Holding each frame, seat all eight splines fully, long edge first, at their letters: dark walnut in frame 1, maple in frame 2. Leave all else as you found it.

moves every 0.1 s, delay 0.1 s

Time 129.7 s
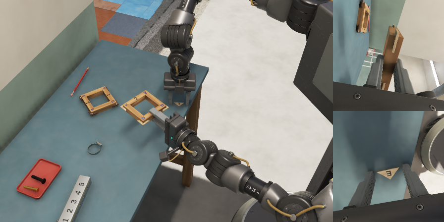C547 R516755495500600500600500496050e531652543 L493725454430500571500400500019e589716363

R501502500
hold
hold
R501502500500500500460
R501502500500500500460
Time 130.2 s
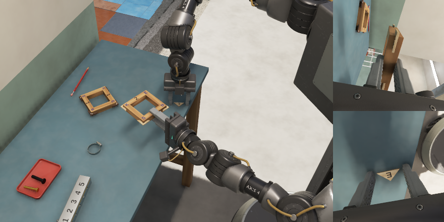C547 R516756495500600500600500496049e532654544 L493725454430500571500400500019e589716363

R501502500500500500460
R500502500500500500490
R500498500500495500490
R500492500500487500490
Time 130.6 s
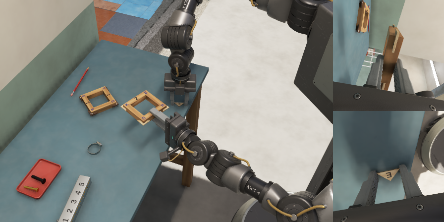C547 R517756495500600500600500496038e532654544 L493725454430500571500400500019e589716363

R499481500500476500500
R500471499500466500500
R498467499500457500500
R494468499500451500500e503482504
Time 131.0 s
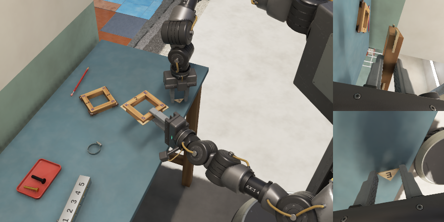C547 R516750495500600500597500524038e533651545 L493725454430500571500400500019e589716363

R488474498500449501500
R484480496499448501500
R482485495499448500500
R480486495499448501500
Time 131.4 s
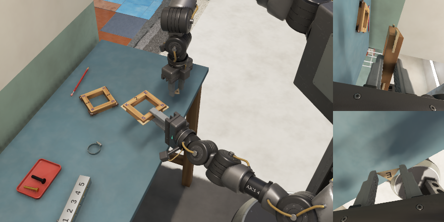C547 R513739494499600499560501580038e533646546 L493725454430500571500400500019e589716363

R480487495498448501500e496490495
R479487495498448502500e496489495
R480487496498448502500e496490494
R480487496499449503500e495490492
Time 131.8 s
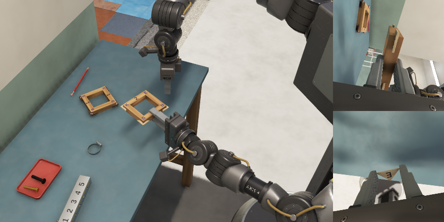C547 R505734492500600496494504600038e532642544 L493725454430500571500400500019e589716363

R480487496499448503500
R479487495499448503500
R480487495498448503500
R480487495498448503500
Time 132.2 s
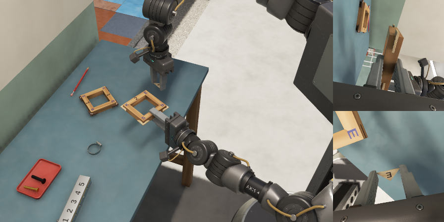C547 R497729490500600494431504572038e530639541 L493725454430500571500400500019e589716362

R481488492499451504500
R483491485499458504500e489489481
R488496480499470503500
R494499477500484501500
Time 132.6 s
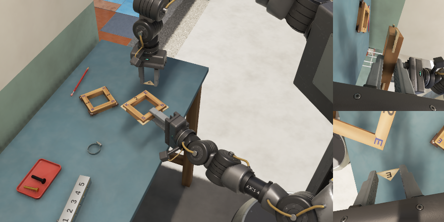C547 R489725487500600492401501516038e527636536 L493725454430500571500400500019e589716362

R499501482
R500501490500499500500
hold
hold
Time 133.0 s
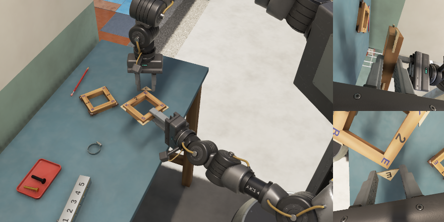C547 R488725480500600492400500501038e524634530 L493725454430500571500400500019e589716363

hold
R500499498
R500499496
R500500496
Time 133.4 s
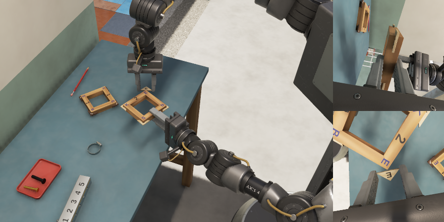C547 R487725480500600492400500502038e524634530 L493725454430500571500400500019e589716363

hold
R500501499
R500501499
R500502499
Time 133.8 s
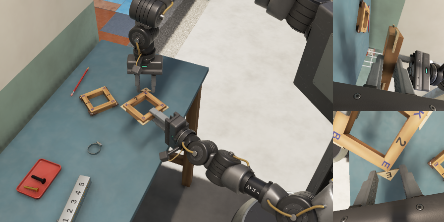C547 R487725479500600492400500502038e523634529 L493725454430500571500400500019e589716363

R500502499
R500503499
R500502499502500500500
R500501499504500500500
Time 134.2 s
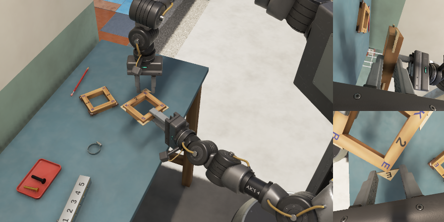C547 R487726479500600492400500502038e523635529 L493725454430500571500400500019e589716362

R500499498505500500500
R500498497504500500500
R501498497503500500500
hold
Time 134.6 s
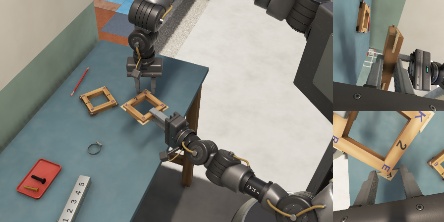C547 R487726478500600497400500501038e521634525 L493725454430501571500400501019e588716362

hold
R500499500
hold
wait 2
R500499500501500500500
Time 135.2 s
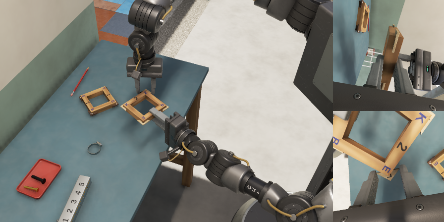C547 R487725478500600499400500502038e521633524 L493724454430500571500400500019e589716363

R500499501501500500510
R500499501501500500506
hold
hold
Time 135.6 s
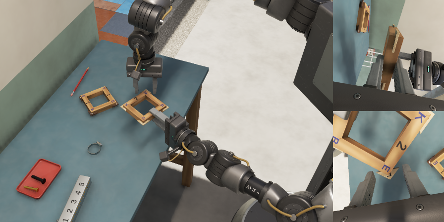C547 R487725478500600500400500501048e521633524 L493725454430500571500400500019e589716363

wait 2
R501500500
R501501503
R501502507
R501503510
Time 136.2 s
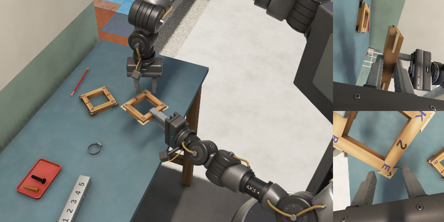C547 R487725479500600500400500501044e521633524 L493725454430500571500400500019e589716363

R500502510
R500501507
hold
hold
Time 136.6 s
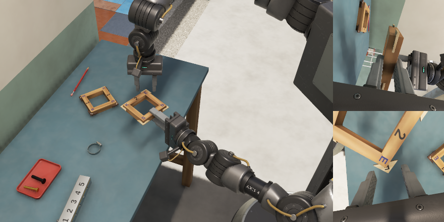C547 R487726482500600500400500502044e522634527 L493725454430500571500400500019e589716363

R500499499500499500479
hold
R500500500500500500500
R501500500
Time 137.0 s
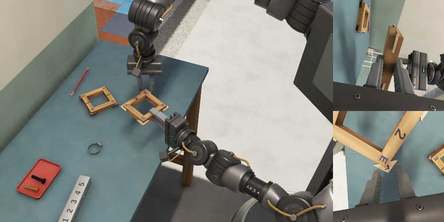C547 R487726482500600500400500501023e522634527 L493725454430500571500400500019e589716363

R501500499
R501499497
R500500495
R500500495
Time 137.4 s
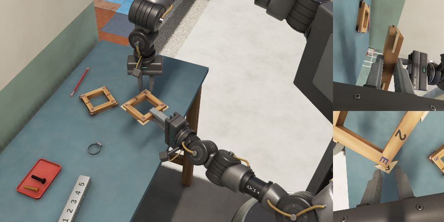C547 R487726482500600500400500501023e522634527 L493725454430500571500400500019e589716363

R500500495
R500500495
R500500496
hold
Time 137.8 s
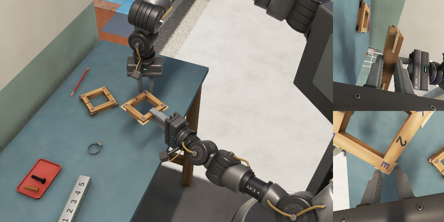C547 R487726480500600500400500501023e521634525 L493725454430500571500400500019e589716363

hold
hold
R501498504
R501494507
R501483509
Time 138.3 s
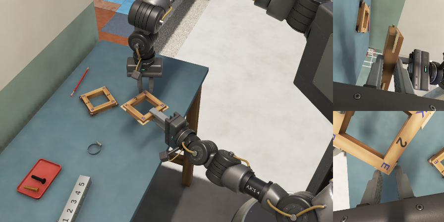C547 R487726480500600500400500501023e521634525 L493725454430500571500400500019e589716363

R500473507499502501500
R498468502492509507500
R496471498485518513500
R494478496478524516500
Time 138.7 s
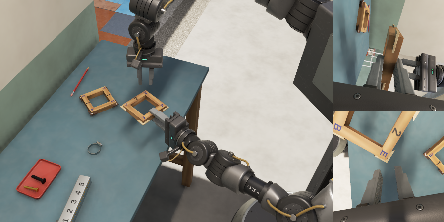C547 R487717482497600496400497505023e525631531 L493725454430500571500400500019e589716363

R493483495475527516500
R493486494472527515500
R494485492470526513500
R495486493470522511500
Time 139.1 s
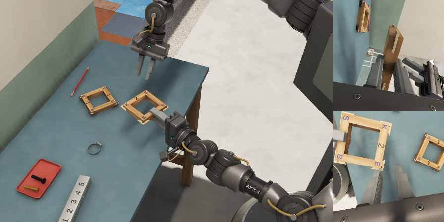C547 R484710480471591471411485542023e538638550 L493725455430500571500400500019e589716363

R495486495471519509500
R496489497476515507500
R497492498482510505500
R499496498
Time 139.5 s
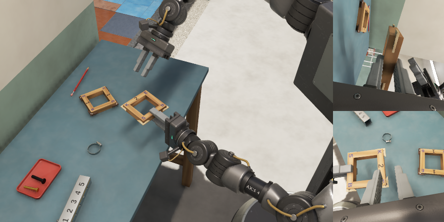C547 R483705478450571451427496568023e553647563 L493725454430500571500400500019e589716362

R500499498496501501500
hold
R500500500500500500500
hold
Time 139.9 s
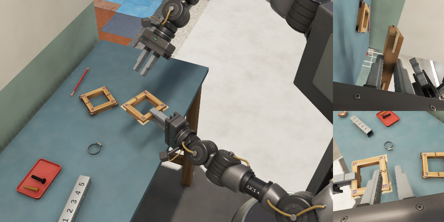C547 R482704478447566447430501571023e556649565 L493725454430500571500400500019e589716363

hold
R501508495500500500522
R502516489
R503523485
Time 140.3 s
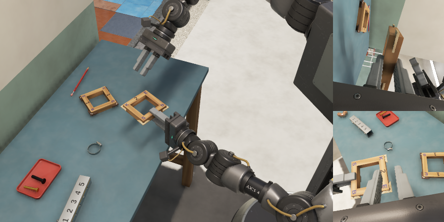C547 R482704478446566447430500571023e555649565 L493725454430500571500400500019e589716363

R502525484499500500500
R500526486e484501490
R498526489e484500489
R495523491
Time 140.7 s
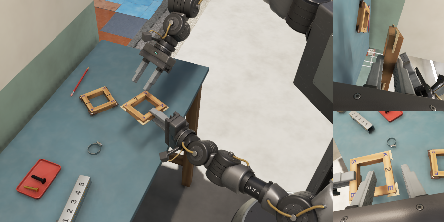C547 R483714472447566447430501571045e550650561 L493725454430500571500400500019e589716363

R494521492
R493516493
R494512493
R496507495
